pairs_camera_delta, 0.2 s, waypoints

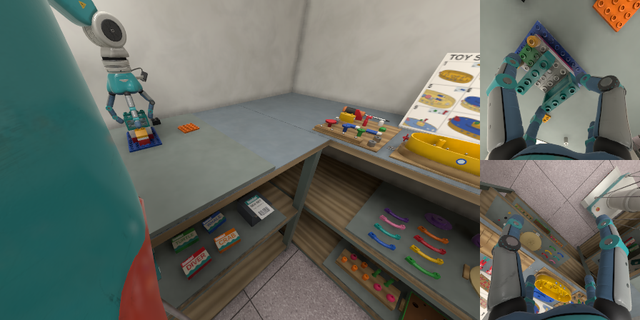R 521 56 -126, 0 83 56, -61 -44 65, 126, tips 0 -73 123, 72 0 123, 0 72 123, -72 0 123. L -330 -135 508, -2 82 57, 84 -30 46, 67, tips 0 40 123, 76 0 121, 0 -40 123, -85 0 117. Base. Head 52 34. Camera 275, 0 -82 -57

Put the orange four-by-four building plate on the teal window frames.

R: position x=+0 y=+0 z=+0 thumb thumb_x=+0 thumb_y=+0 thumb_z=+0 index index_x=+0 index_y=+0 index_z=+0 middle middle_x=+0 middle_y=+0 middle_z=+0 ring ring_x=+0 ring_y=+0 ring_z=+0 | L: position x=+0 y=+0 z=+0 grip=+2 thumb thumb_x=+0 thumb_y=+1 thumb_z=+0 index index_x=+11 index_y=+0 index_z=-6 middle middle_x=+0 middle_y=-1 middle_z=+0 ring ring_x=-4 ring_y=+0 ring_z=-3 | base forward=+0 left=+0 turn_left=+0.0 | head pan=-0.1 tilt=+0.0
